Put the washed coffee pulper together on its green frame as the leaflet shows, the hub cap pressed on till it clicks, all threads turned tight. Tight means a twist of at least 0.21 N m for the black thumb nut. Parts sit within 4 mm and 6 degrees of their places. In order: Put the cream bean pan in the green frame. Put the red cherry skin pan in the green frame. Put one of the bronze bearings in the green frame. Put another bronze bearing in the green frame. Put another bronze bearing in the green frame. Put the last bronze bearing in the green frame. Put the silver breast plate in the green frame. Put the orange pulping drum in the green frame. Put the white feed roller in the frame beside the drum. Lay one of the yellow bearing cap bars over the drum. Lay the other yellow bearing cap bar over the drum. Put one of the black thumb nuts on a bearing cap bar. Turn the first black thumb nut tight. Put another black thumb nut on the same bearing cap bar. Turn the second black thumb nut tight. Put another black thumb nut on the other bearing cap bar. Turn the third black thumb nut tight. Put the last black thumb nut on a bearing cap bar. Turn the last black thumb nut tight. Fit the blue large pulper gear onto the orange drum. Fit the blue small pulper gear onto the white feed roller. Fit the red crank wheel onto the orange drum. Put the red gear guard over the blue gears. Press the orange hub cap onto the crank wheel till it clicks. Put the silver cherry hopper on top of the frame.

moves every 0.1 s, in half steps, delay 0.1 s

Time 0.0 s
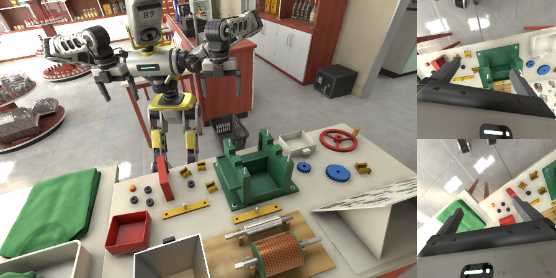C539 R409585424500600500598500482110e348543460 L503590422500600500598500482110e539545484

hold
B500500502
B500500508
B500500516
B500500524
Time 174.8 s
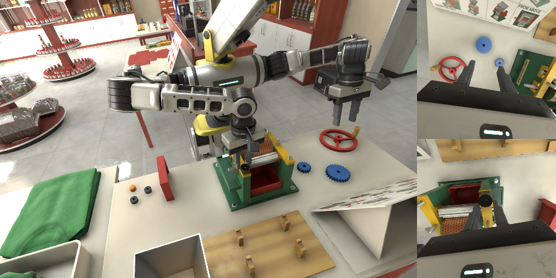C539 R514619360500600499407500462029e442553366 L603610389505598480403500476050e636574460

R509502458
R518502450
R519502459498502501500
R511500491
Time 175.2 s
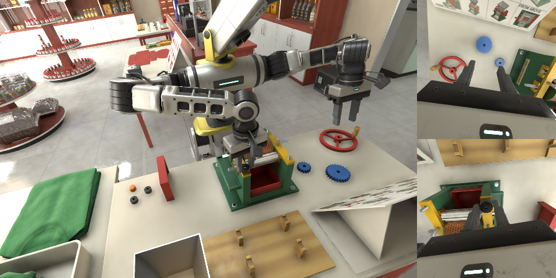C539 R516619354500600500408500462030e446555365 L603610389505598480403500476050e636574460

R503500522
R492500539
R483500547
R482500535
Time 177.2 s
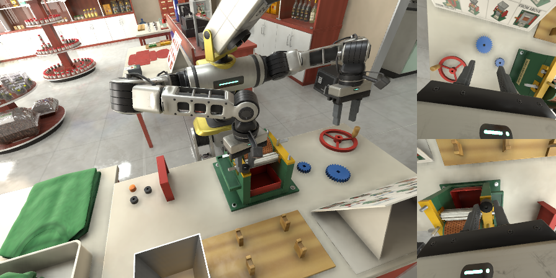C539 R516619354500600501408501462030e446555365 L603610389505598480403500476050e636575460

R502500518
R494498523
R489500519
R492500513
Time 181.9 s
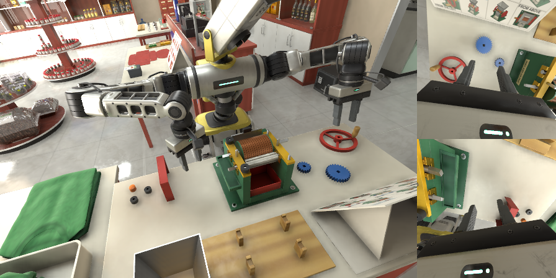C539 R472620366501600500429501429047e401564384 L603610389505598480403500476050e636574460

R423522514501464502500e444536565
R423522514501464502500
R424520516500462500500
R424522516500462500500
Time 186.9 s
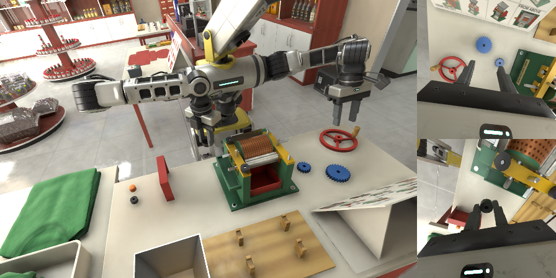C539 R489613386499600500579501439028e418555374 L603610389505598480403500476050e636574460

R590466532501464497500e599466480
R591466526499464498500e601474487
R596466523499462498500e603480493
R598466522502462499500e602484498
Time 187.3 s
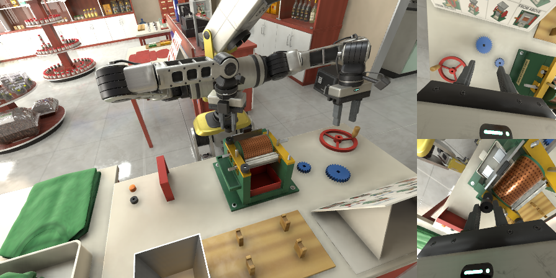C539 R511605393500600500594500467028e447546370 L603610389505598480403500476050e636575460

R597470520502464499500
R593484518499466498500
R586504515499468498500
R573528512499474498500
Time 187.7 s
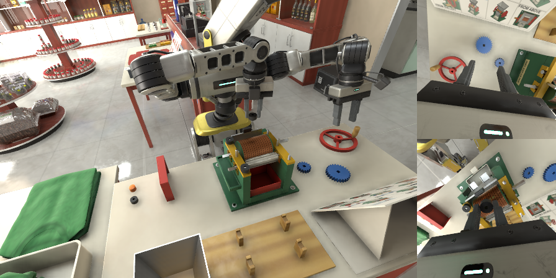C539 R530600398500600500600500491028e463544371 L603610389505598480403500476050e636574460

R553552508499480498500
R531560504500488500500
R513554501
R503536501501498497500
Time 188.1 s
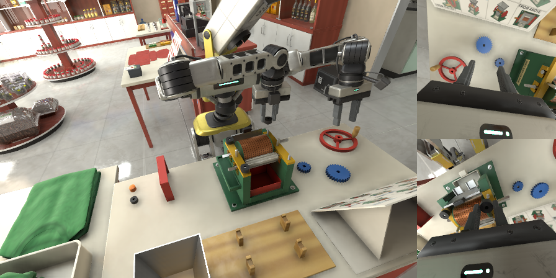C539 R542609400499600500600501507028e477550371 L603610389505598480403500476050e636574460

R500516500
R500504500500500500500
hold
hold
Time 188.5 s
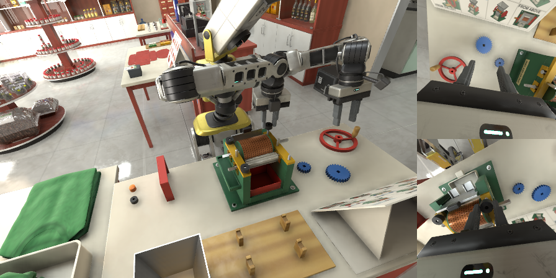C539 R543614400500600500600500507028e477552370 L603610389505598480403500476050e636574460

R500502500
R500506500
R498510501
R498512501e502496503
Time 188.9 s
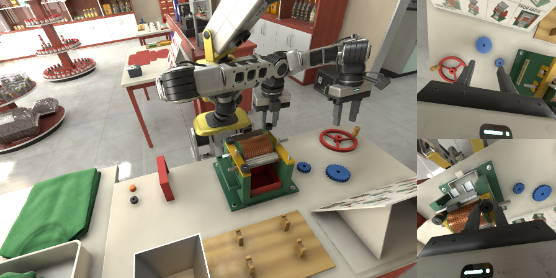C539 R543615400500600500600500507028e478553370 L603610389505598480403500476050e636574460

R500512500e502496503
R500510500e503502501
R500510500
R500512500
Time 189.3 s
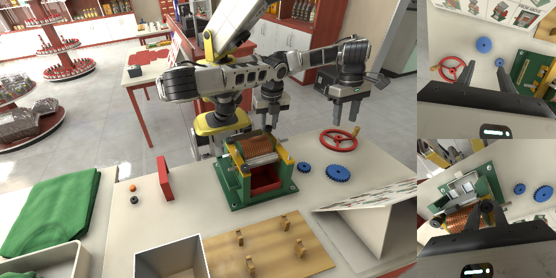C539 R543617400500600500600500507028e478553370 L603610389505598480403500476050e636575460

R500510500498522501500
R499504498498562501500
R499504498500588500500
R499504498501596502500
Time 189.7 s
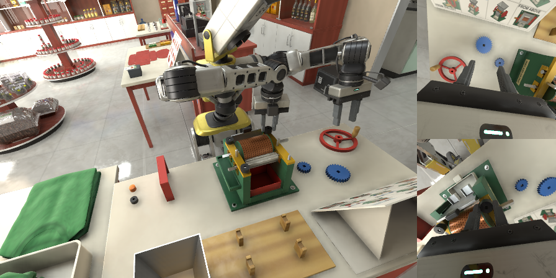C539 R543618400500600500597500477028e478551371 L603610389505598480403500476050e636574460

R499504498501576502500
R499504498498538501500
hold
hold
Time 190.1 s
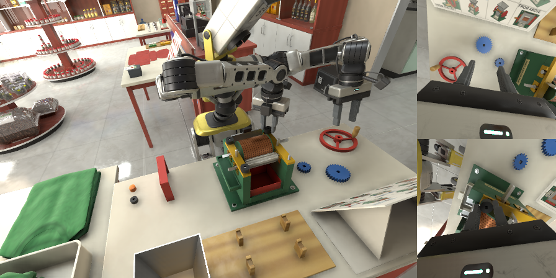C539 R543618400500600500579500439028e478548373 L603610389505598480403500476050e636575460

R487502487500500500510
R477500479
R483500478
R505500490
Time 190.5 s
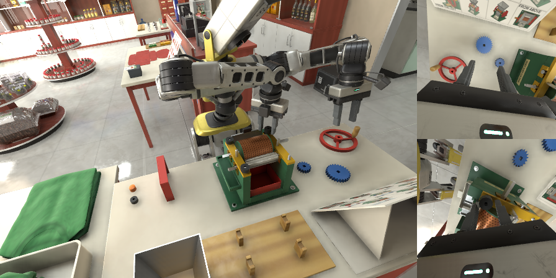C539 R540618397500600500579500438038e474549371 L603610389505598480403500476050e636575460

R524500511
R531500530500500500491e538492518
R526500536
R512500530
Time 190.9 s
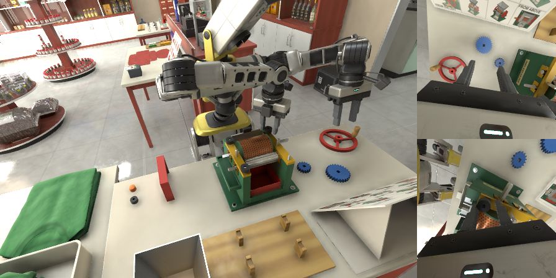C539 R544619401499600500579501439032e480548374 L603610389505598480403500476050e636574460

R499498510
R479500490
R470500472500500500500
R469500463
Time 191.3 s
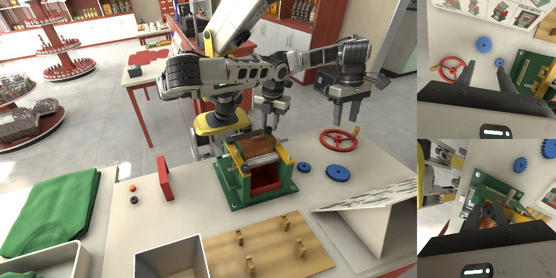C539 R544618401501600500579499439031e477547373 L603610389505598480403500476050e636574460

R481500472
R498500487
R520500509
R531500530
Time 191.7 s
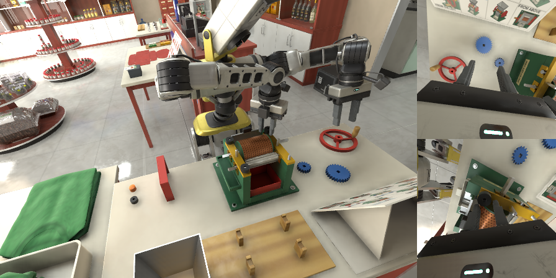C539 R541618397499600500579500439030e476548372 L603610389505598480403500476050e636574460

R533500536
R521500529
R498500511
R477500491
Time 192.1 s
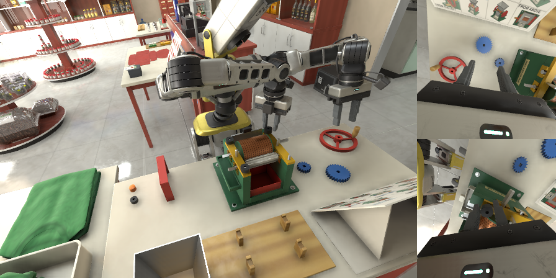C539 R546618403499600500579501439029e481548374 L603610389505598480403500476050e636574460

R470500472
R469500463
R481500472
R501500487
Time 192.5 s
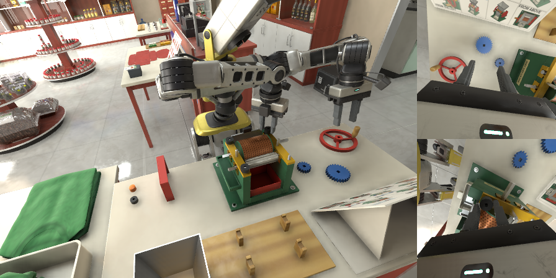C539 R541618398500600500579500439030e475548371 L603610389505598480403500476050e636574460

R523500509
R531500530
R531500537
R521500529
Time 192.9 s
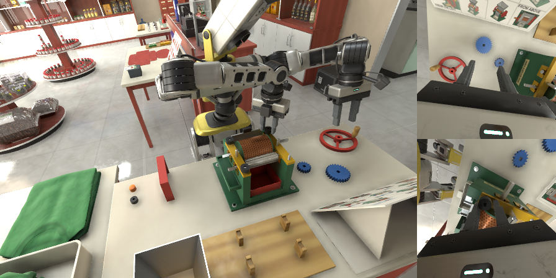C539 R543618400499600500579501439031e479549373 L602610389505598480403500476050e636574460

R499500510
R477500491e478492495
R470498472
R470498465
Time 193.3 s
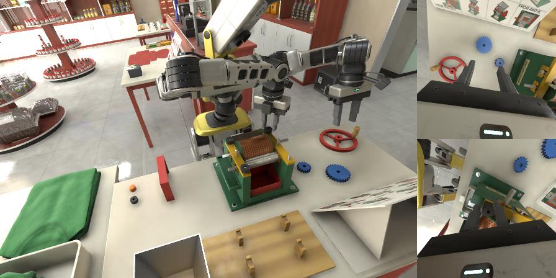C539 R544618402500600500579500439031e479548373 L603610389505598480403500476050e636574460

R483500473
R503500486
R523500509
R530500528
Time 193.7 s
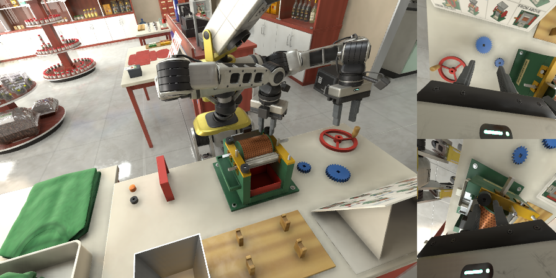C539 R541618397499600500579501439030e477548372 L603610389505598480403500476050e636574460

R530500535
R522500531
R500500512
R480500491
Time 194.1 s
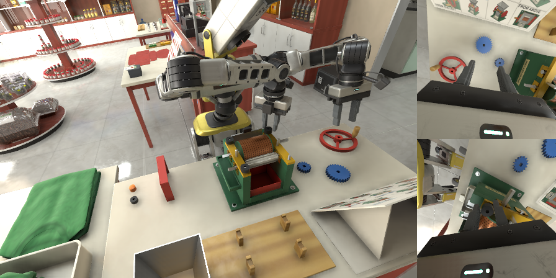C539 R545618403499600500579501439029e481548374 L603610389505598480403500476050e636574460

R470500472
R469500463
R481500472
R504500488
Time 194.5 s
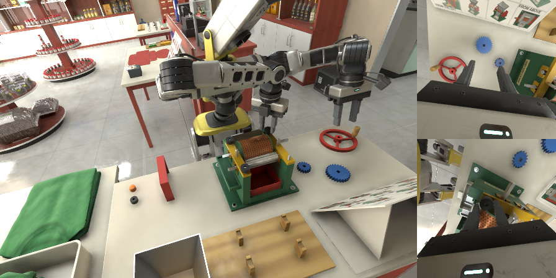C539 R540618397500600500579500439029e474548371 L603610389505598480403500476050e636574460

R524500511
R531500530
R530500535
R521500529
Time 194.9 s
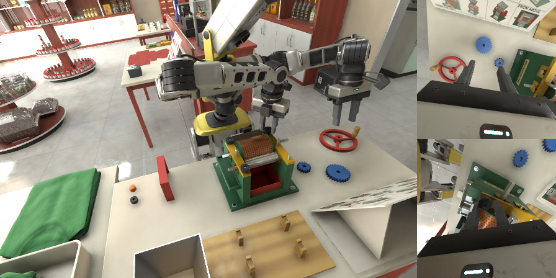C539 R544618401499600500579501439031e480548373 L602610389505598480403500476050e636574460

R500500512
R480500491
R471500471
R469500463e464496488
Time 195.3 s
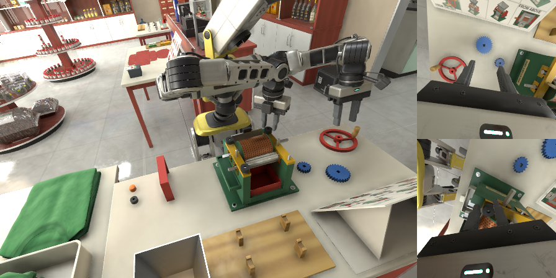C539 R544618401500600500579500439031e478548372 L603610389505598480403500476050e636574460

R481500472
R503500486
R523500509
R531500530
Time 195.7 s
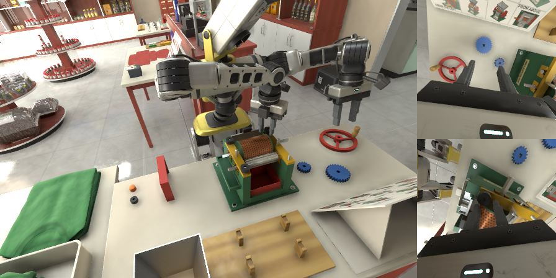C539 R541618397499600500579501439030e476548372 L603610389505598480403500476050e636574460

R531500537
R522498531
R502498511
R480500491
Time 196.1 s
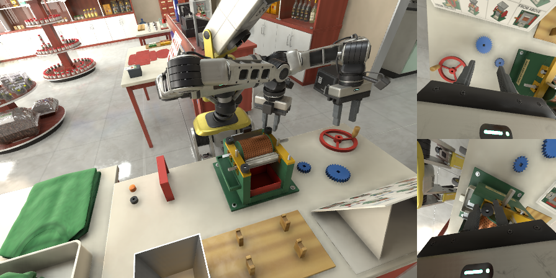C539 R546618403499600500579501439029e481548374 L603610389505598480403500476050e636574460

R470500472
R469500463
R481500472
R501500487
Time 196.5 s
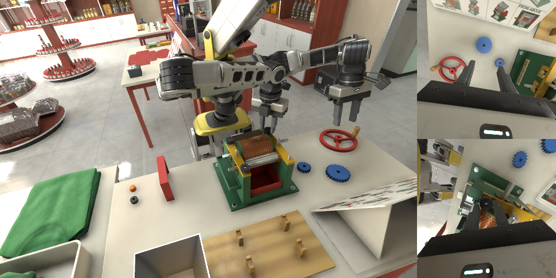C539 R540618397500600500579500439029e474548371 L603610389505598480403500476050e636574460

R523500509
R531502530
R533500536
R521500529
